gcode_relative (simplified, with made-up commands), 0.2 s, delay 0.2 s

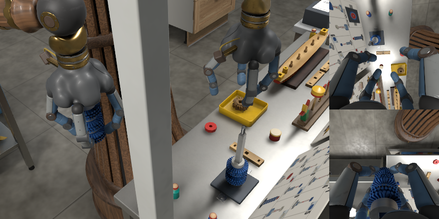R 547 -299 282, 0 0 -100, 38 92 0, 51, tips 0 -33 177, 33 1 176, 0 37 177, -37 1 177. L 591 83 283, 1 -1 -100, -47 -88 0, 77, tips 0 72 179, 42 0 178, 0 -25 179, -42 0 179. Base. Camera 1134 -376 832, -68 30 -66, 43 90 -3

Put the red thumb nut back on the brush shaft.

T1 G91 G1 X0.0 Y0.0 Z0.0 A0.0 B0.0 C0.0 S35.9
T2 G91 G1 X-18.5 Y4.9 Z-3.1 A0.4 B-0.4 C7.7 S77.3
